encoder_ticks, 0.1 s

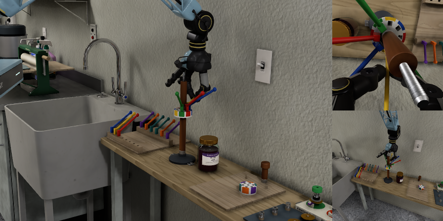R joints 7 50 30 86 -20 48 -97, 807 190 248, 0 14 -99, -55 83 11, 3, tips 0 -15 175, 30 126 155, 0 12 177, -30 126 156. Torso joints 604. Camera 579 -1423 612, 7 96 -25, 100 -7 1
2133,2615,2388,3023,1822,2599,940,3,0,-15,175,30,126,155,0,12,177,-30,126,156,604

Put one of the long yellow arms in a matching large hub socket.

2127,2622,2384,3013,1822,2619,942,4,0,-15,175,30,126,155,0,12,177,-30,126,156,604
